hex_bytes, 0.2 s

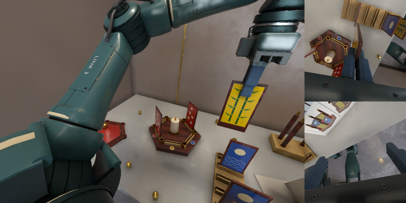R 383 254 -33, 0 100 -1, 71 0 -71, 110. L 229 116 262, -1 100 0, -44 0 -90, 4. Base. Head 45 29. Camera 432, 0 49 87, 100 0 0

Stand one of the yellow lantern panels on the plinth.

80080080080080080000064367F7C7806806789FF1800800800800800
